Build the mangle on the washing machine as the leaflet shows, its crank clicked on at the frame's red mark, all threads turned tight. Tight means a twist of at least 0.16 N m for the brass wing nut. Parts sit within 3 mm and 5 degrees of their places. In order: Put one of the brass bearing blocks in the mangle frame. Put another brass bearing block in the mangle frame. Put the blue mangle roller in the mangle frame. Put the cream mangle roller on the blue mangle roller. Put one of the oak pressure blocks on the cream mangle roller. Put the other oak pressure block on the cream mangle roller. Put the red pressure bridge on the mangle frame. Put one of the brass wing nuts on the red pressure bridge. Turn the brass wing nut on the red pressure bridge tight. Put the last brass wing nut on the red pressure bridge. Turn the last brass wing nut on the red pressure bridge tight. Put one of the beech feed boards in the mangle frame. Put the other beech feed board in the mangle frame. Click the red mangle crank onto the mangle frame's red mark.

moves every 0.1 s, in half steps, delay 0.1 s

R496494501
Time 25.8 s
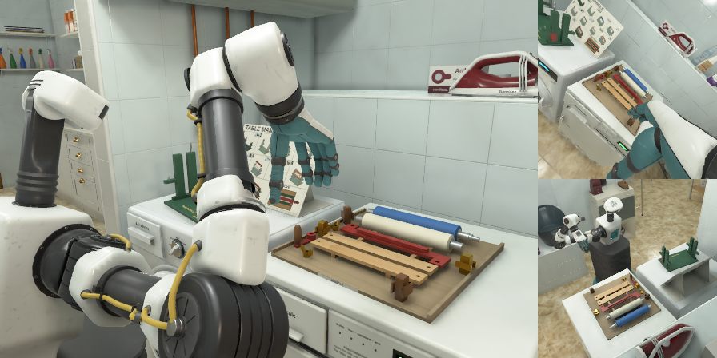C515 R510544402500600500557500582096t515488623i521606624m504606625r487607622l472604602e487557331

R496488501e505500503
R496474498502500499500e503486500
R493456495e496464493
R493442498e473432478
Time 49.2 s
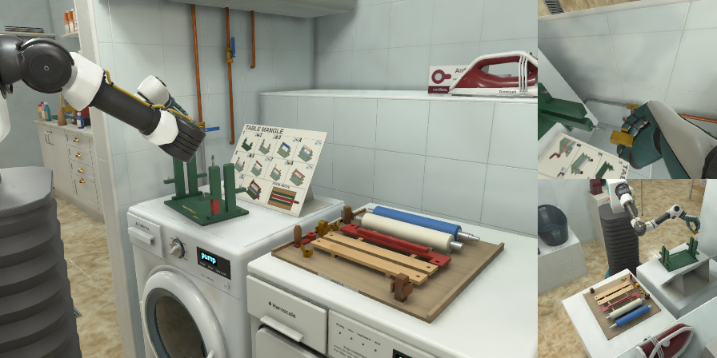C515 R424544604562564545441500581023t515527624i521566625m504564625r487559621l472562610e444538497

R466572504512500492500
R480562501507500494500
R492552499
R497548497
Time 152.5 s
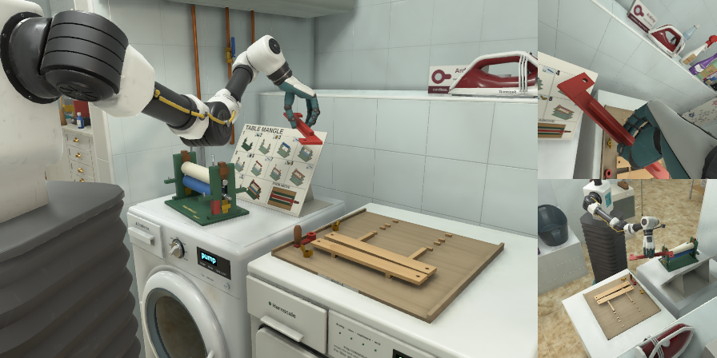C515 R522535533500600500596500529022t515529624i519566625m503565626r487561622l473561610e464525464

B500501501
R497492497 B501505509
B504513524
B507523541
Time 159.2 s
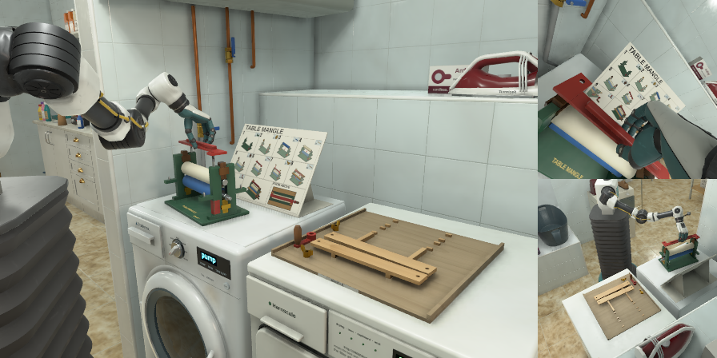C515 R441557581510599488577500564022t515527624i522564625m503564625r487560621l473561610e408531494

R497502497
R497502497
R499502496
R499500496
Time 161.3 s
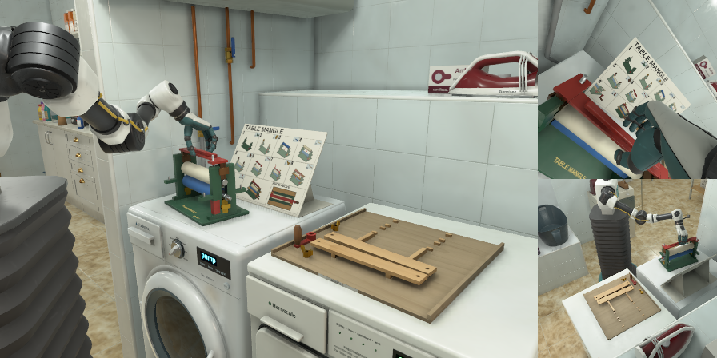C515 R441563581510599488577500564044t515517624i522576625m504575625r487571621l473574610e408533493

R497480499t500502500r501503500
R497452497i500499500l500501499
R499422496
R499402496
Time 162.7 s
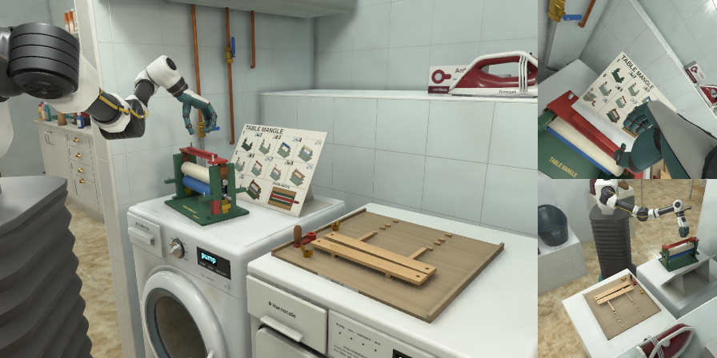C515 R441544581510599488577500564044t515516625i521578626m504572624r488575621l473577609e408525496

Rt500475498i495524497m502475459r502467456l506464473
Rt500483496m502487468r501481458l504472458
Rt500492498m501498482r501495475l502489466
Rm500500492r500500491l501498482
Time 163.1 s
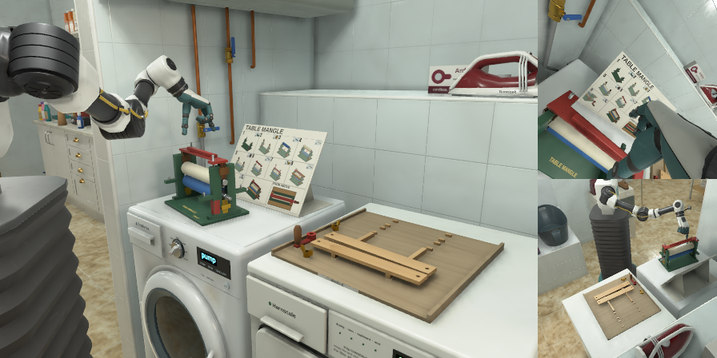C515 R441544581510599488577500564069t515490624i516605624m506543580r490540574l479539573e408525496

Rr500500497l501500495
Rr500500498l500500498
Rr501500498l500500498 B500500499
Rr500500498 B498499491
Rr500500498l500500498 B495496476
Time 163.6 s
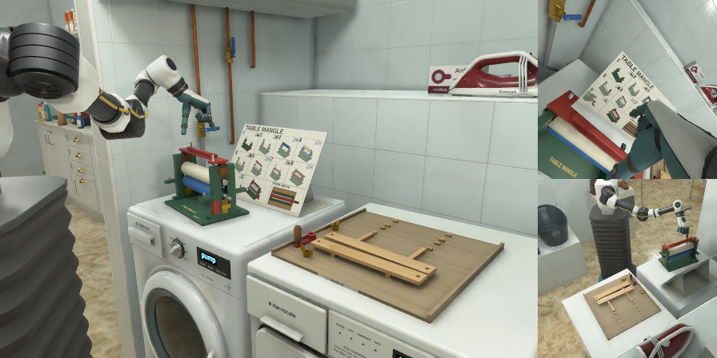C515 R441544581510599488577500564071t515488623i516605624m506544575r490539569l479539562e408525496

Rl500500498 B492494459
Rr500501499 B489492445
Rr500501499 B486491437
B485490434
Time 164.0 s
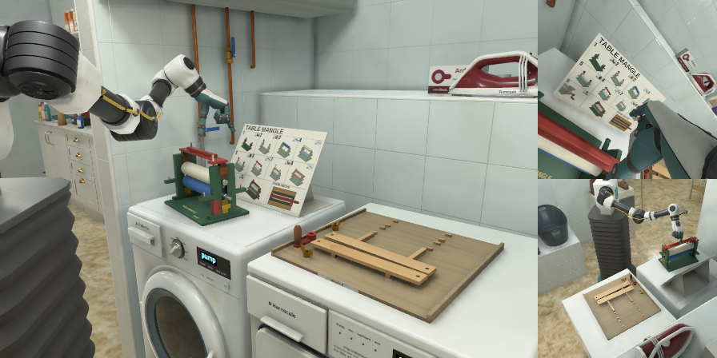C515 R462544568509599487583500555071t515488623i516605624m506544575r490540567l479539560e420525488

B486490436
B489492443
B491494455
B494496471
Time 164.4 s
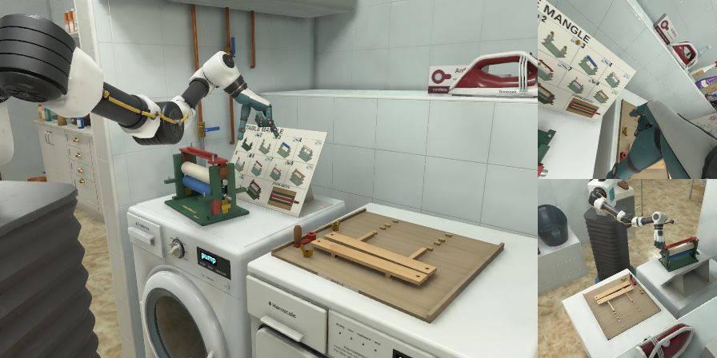C515 R495544540506599486592500538071t515488623i516605624m506544575r490540566l479539560e438525470

B498498488
R497496500
hold
hold
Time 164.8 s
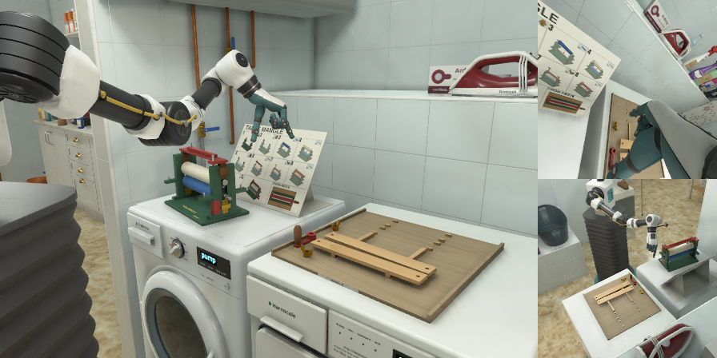C515 R502544532505599486594500533071t515488623i516605624m506544575r490540566l479539560e442525465

hold
hold
R507522465503496500500t500511501i499489501
R518552438504492502500
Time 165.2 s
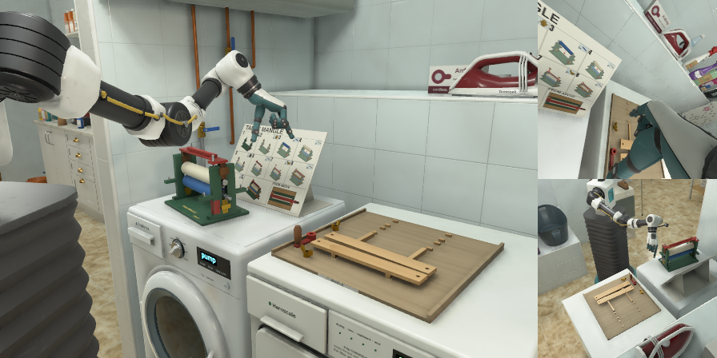C515 R503544532505599486594500533071t515488623i516605624m506544575r490540566l479539560e442525465

R524566423505490503500t500514501i500486501
R523560425505490503500t500512500i500487500
R522562424504492502500t500512500i500488500
R521560425504492502500t500512500i500489500
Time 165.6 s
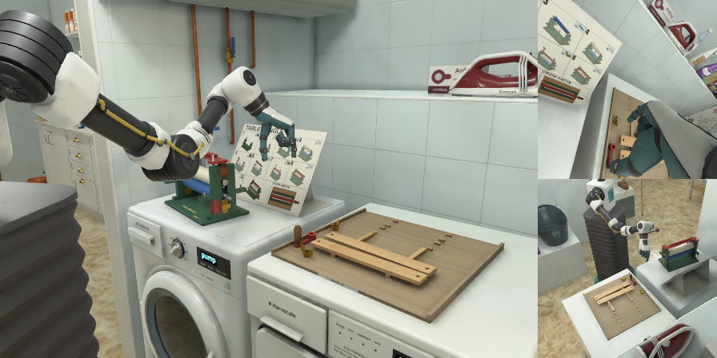C515 R507557518504599490592500540047t515504625i515588626m506544575r490540566l479539560e448543450

R521560425505490503500t500511500i500488500
R523560425505490503500t500510500i500488500
R523562425505492503500t500509500i500494500
R523560425505492503500t500501500
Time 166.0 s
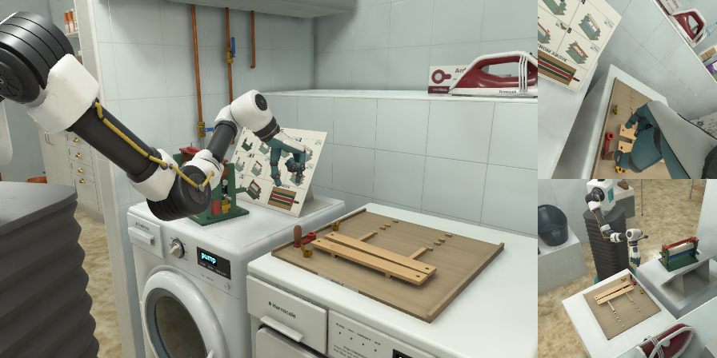C515 R513571502503600493589500546025t515518625i515573626m506543575r490540566l479539560e456555429

R523562425505490503500t501509498i502488497m500500499r500500499l500501499
R522560427505490503500t500503500i500498500m500500499r499500500l500501500
R522560427505492503500t501511498i501491498m500500499r500500499l500500499
R520556431504492502500t500498500i499503501m500500501r500500501l501500500
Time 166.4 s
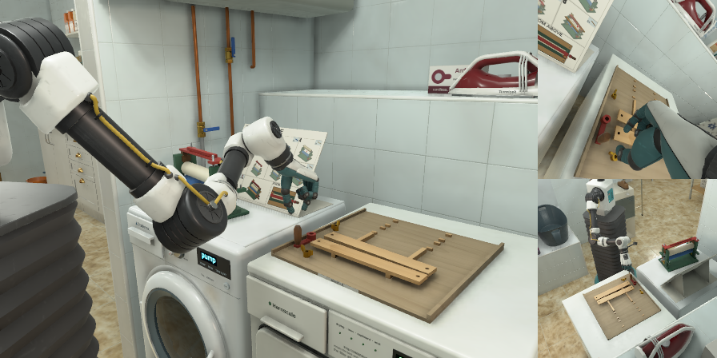C515 R518585487501600498586500552013t516526624i516564624m506543574r490540566l478539559e466557403

R512534458503494500500t499498501i499504501m500500501
R503510485t499496501
hold
hold
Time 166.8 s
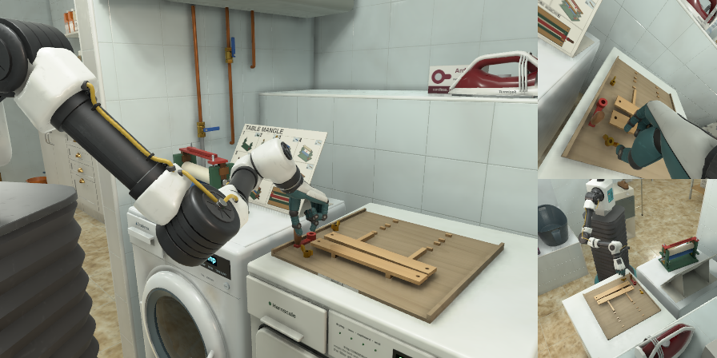C515 R521593477500600500583500555015t515525624i515568625m506543574r490540566l479539559e472553388

hold
hold
R500498500
R500500503
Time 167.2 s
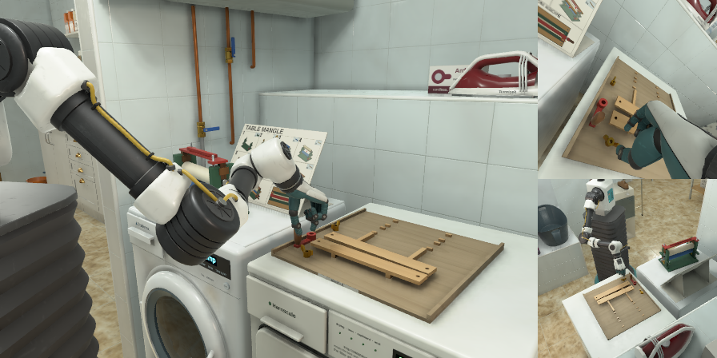C515 R521593477500600500583500555015t515526624i515568626m506543574r490540566l479539559e472553388

hold
R498498501
hold
hold
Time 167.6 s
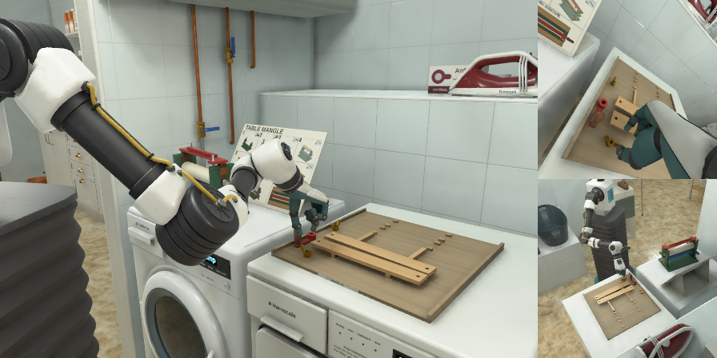C515 R522594478500600500583500555015t515526624i515568626m506543574r490540566l479539559e471554389

R498520501500502500500
R498544501500504500500
R498554501500504500500
R500548500
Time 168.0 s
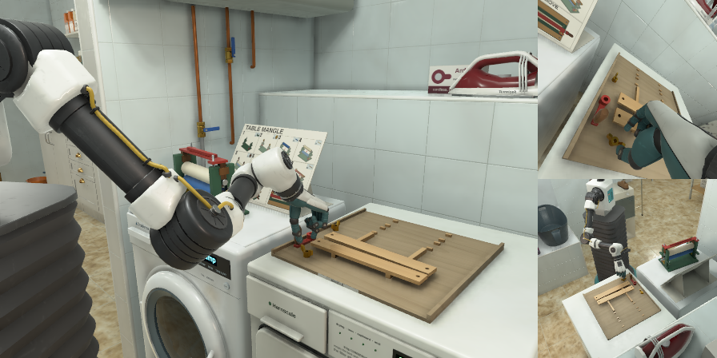C515 R522600478500600500584500554015t515526624i515568626m506543574r490540566l479539559e469556390

R497540500
R497530500
R497514500
hold
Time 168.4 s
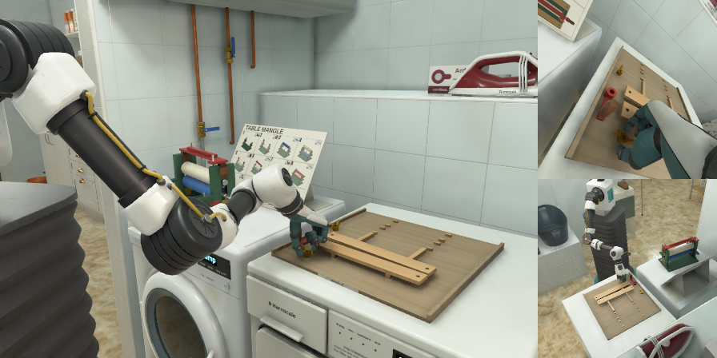C515 R522608478500600500585500553016t515526624i515568626m506543574r490540566l479539559e464560392

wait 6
Rt500505500i500494500
R498496501
Rt500505500i500494500
Rt500504500i501494500
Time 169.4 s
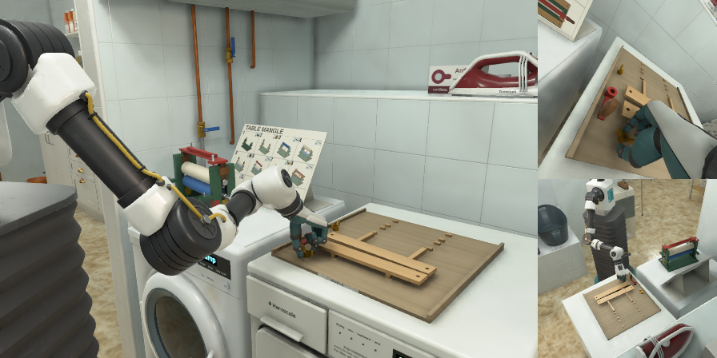C515 R522609478500600500585500553012t515528624i515566626m506543574r490540566l479539559e464560392

Rt500504500i501494500
Rt500501499i500497499
Rt501506498i501494497m500500499r500500498l500500499
Rt501511497i501490496m500500497r500500497l500500497
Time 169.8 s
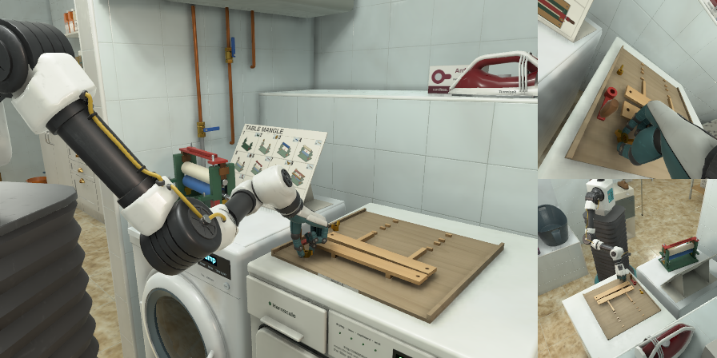C515 R522608478500600500585500553006t515531625i516561626m506543574r490540566l479539559e464560393

R497486500t501512497i502489497r500500497
R497466500m500500497r500500497l501500497
R499444498m500500497r500500497
R497424500i501489496m500500497r500500497l501501498
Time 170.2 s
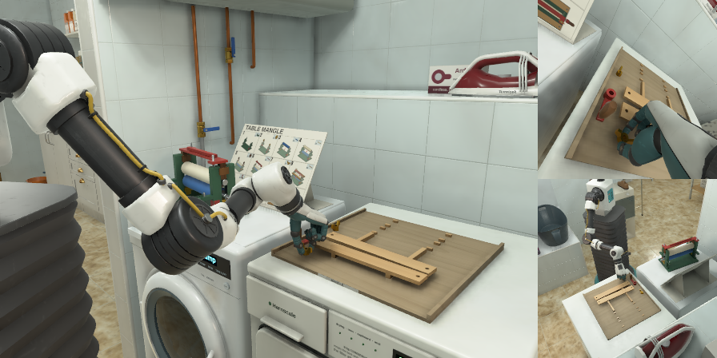C515 R522606478500600500585500553005t515532624i516560626m506544571r490540563l479539556e465559392

R488412507500494500500m500500497r500500497l500500498
R477412522500486500500
R463424539500478500500t501510497i501492497m500500497r500501497l500500498
R450440552500470500500t501506498i501495498m500500497
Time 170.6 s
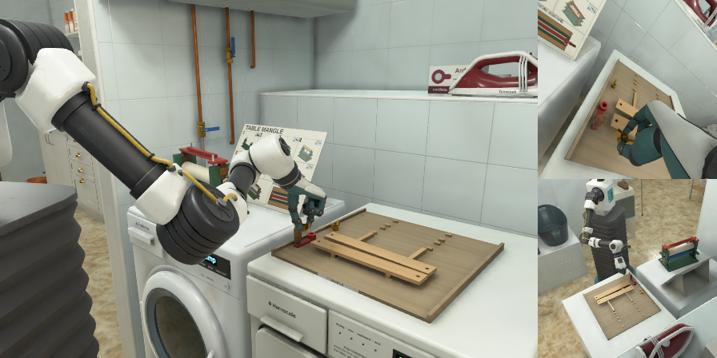C515 R520589480500600500582500557005t515531624i516559625m506544568r490540559l479540554e472553390

R441452560498464501500t500505499i500496499r500502499l500501499
R439456564500462500500t500504499i501495499l500501500
R439458564500462500500m500500501r500501501l500500501
R441458563500462500500
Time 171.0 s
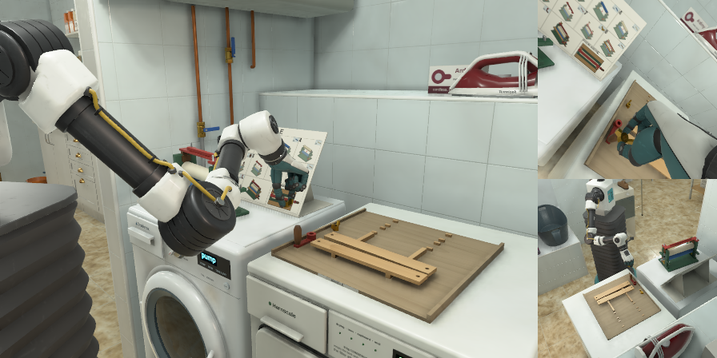C515 R508578492500600500565500576006t515531624i515561626m507544565r490542558l478541552e468556401

R441456563500462500500
R439456562501462502500
R439456562501462502500
R441458560500464500500
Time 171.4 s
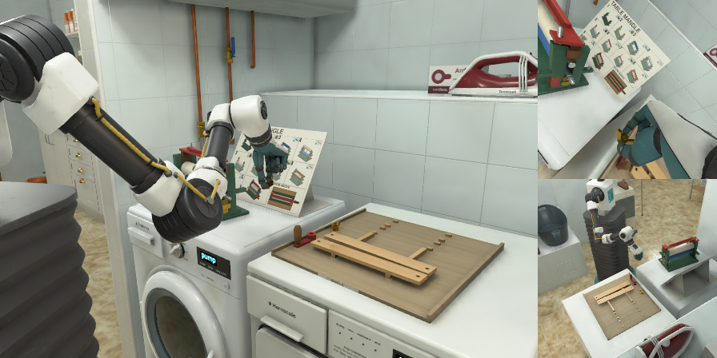C515 R496569506500600500541500591006t515531624i516560626m507544566r490542559l478540553e461557417

R439458562500464500500
R439456562500462500500
R441456560500462500500
R441456560502464499500
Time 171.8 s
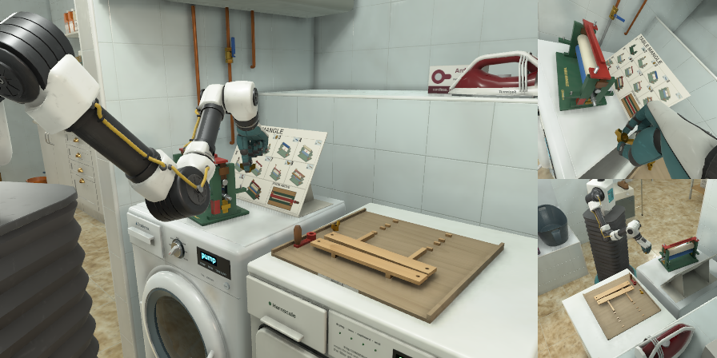C515 R483561519500600500515500599006t515531624i516560626m507544566r490542559l478540553e453554434

R439458562502464499500
R439456562500464500500
R441456560501464502500
R440456559501462502500
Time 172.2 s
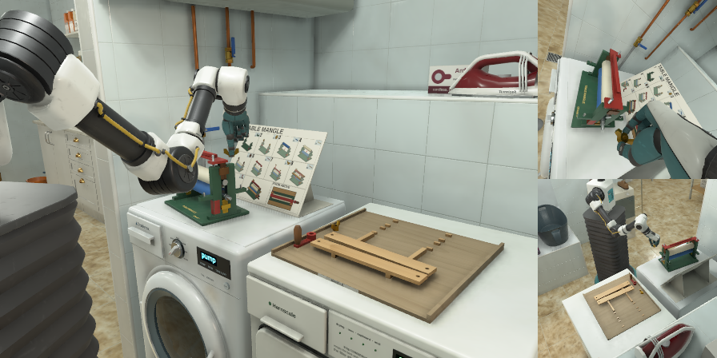C515 R471552533500600500487500599006t515531624i516560626m507544566r490542559l478540553e446545450

R440458559500462500500
R439456562502464499500t501505498m500500501r500500501
R452464546502472499500t501507498i501493498m500501500
R476480521t501508498i501492497m500501499r499500499l500501499
